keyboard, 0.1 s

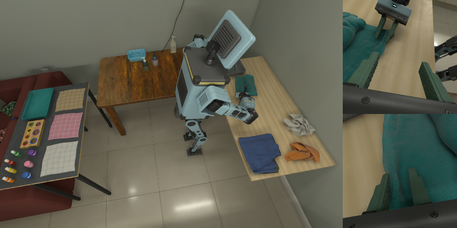R 619 1389 1159, 8 58 81, 100 -2 -9, 28. L 539 1235 1309, 12 59 -80, -99 0 -16, 65. Base. Camera 2207, -3 83 55, 100 4 0

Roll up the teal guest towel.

R> f1 s1 x5
